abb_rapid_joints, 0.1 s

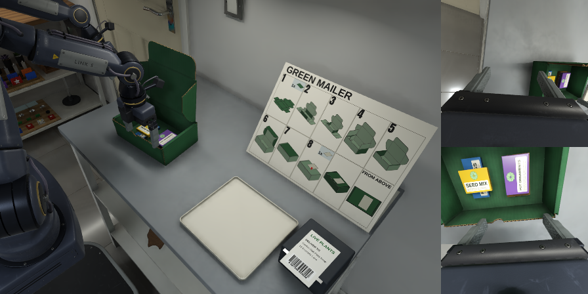R joints -68 64 -71 102 45 61 -21, 435 -56 86, 0 0 -100, 10 -99 0, 109. L joints 19 29 15 93 -8 43 4, 541 233 124, 27 -33 -91, 10 -93 36, 92. Torso joints 473. Base. Camera 90 -736 711, 52 52 -68, 71 -70 1
T_ROB_R: MoveAbsJ [-68.5,63.7,-70.6,101.8,45.3,60.8,-20.8], vmax, fine, tool0;
T_ROB_R: g_MoveTo 109.5;
T_ROB_L: MoveAbsJ [19.3,29.2,15.1,93.3,-8.4,43.2,4.1], vmax, fine, tool0;
T_ROB_L: g_MoveTo 92.0;
Set_torso [472.7];
Set_base [0.0,0.0,0.0];

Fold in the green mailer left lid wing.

T_ROB_R: MoveAbsJ [-67.7,64.4,-69.6,102.2,46.1,59.7,-21.5], vmax, fine, tool0;
T_ROB_L: MoveAbsJ [20.4,34.5,17.6,85.8,-7.0,41.1,3.5], vmax, fine, tool0;
Set_base [0.1,0.1,0.0];
